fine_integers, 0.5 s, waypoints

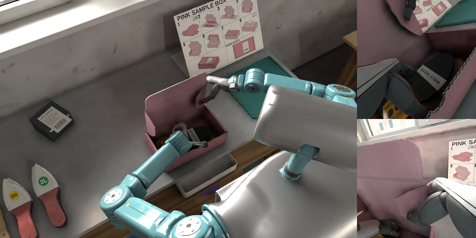R 561 -102 929, 2 75 -66, 100 -1 1, 17, tips 15 30 124, 21 62 125, 5 62 125. L 493 1 797, -2 -17 -98, -94 33 -4, 96, tips 15 8 123, 21 -104 125, 4 -105 125. Base. Camera -69 365 1931, 49 -29 -82, -51 -86 0
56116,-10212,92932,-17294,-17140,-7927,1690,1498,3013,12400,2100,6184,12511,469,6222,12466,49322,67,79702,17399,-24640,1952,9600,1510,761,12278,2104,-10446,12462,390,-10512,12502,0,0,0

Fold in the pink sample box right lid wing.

55406,-12323,92935,-17380,-17266,-7860,4902,1579,1166,12357,2110,7470,12524,469,7551,12470,49079,273,79064,17366,-24528,1676,8341,1383,508,12316,2105,-10368,12501,327,-9634,12628,0,0,2
